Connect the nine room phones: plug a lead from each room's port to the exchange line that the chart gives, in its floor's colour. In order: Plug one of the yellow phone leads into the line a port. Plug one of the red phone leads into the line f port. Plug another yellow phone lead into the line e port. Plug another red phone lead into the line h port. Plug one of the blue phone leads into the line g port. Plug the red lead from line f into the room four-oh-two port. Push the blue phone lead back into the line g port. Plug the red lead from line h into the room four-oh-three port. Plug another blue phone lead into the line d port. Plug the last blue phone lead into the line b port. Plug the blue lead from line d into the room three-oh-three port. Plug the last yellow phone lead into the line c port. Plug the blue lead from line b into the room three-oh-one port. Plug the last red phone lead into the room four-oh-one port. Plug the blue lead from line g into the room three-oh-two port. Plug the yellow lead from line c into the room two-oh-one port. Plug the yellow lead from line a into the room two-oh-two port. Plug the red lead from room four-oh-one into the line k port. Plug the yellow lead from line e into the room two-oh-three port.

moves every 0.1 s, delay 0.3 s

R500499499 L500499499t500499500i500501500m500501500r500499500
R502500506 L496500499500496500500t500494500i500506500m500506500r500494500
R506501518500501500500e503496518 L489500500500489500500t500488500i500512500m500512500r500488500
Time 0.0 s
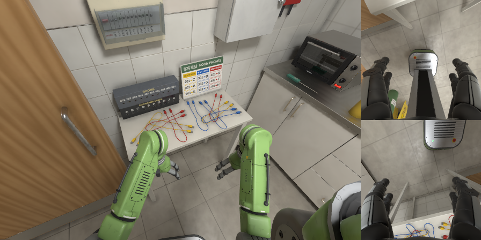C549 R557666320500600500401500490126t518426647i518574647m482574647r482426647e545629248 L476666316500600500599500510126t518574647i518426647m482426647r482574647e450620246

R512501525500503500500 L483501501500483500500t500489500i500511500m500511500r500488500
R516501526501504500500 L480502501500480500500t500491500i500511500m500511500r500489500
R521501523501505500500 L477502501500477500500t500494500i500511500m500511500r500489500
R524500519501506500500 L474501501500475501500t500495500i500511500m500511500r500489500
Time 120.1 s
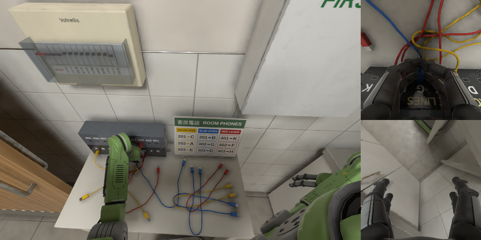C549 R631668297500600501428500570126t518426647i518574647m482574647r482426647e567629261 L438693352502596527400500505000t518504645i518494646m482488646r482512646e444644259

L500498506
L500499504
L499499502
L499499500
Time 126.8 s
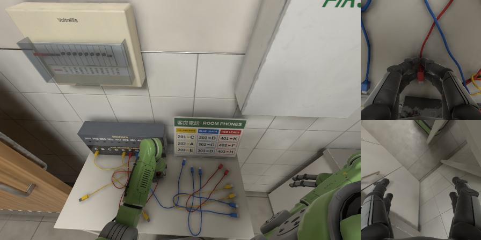C549 R631668296500600500428500570126t518426647i518574647m482574647r482426647e567629259 L468699331500600500400500493000t518503647i518494648m482487646r482513646e451645257

hold
hold
hold
L499492499
L499484499
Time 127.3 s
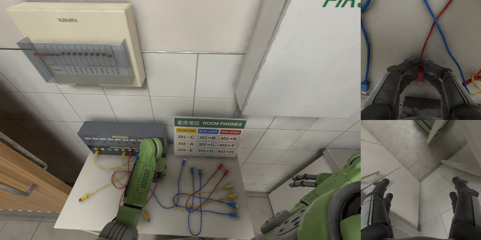C549 R631668296500600500428500570126t518426647i518574647m482574647r482426647e567629259 L468699331500600500400500493000t518502647i518493648m482488646r482512645e451645257

L499475499499500500500
L499468499498500500500
L495459501
L489454504499502500500
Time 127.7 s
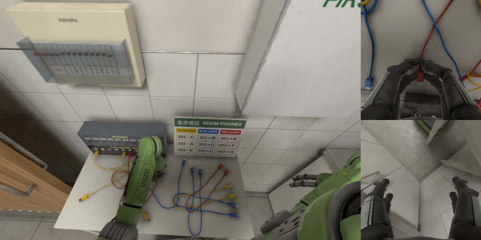C549 R631668296500600500428500570126t518426647i518574647m482574647r482426647e567629259 L467691331500600499400500493000t518502647i518493648m482488646r482512645e451644258

L481459512498506500500
L476468519498510500500
L479475522498509500500
L486481520499507500500
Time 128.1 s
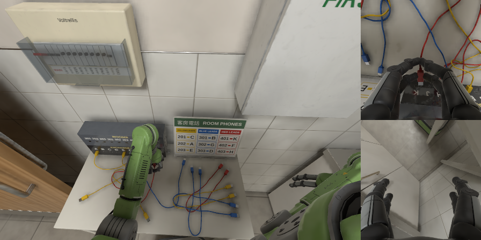C549 R631668296500600500428500570126t518426647i518574647m482574647r482426647e567629260 L463675334500600498400500497000t518502647i518493648m482488646r482512645e450637263

L493487515499504500500
L497491510499502500500
hold
hold
